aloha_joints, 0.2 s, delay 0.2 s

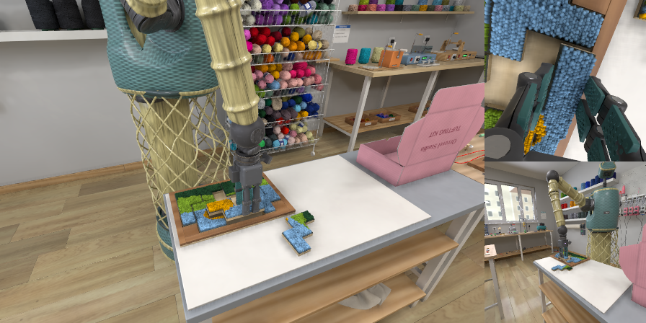R joints 122 35 -4 118 88 14 12, 541 -436 68, 0 0 -100, 74 -67 0, 38. Torso joints 760. Camera 774 -937 537, -38 77 -51, 90 44 -1
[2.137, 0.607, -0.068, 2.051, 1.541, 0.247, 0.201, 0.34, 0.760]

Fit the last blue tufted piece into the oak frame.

[2.134, 0.601, -0.071, 2.056, 1.487, 0.244, 0.260, 0.24, 0.760]
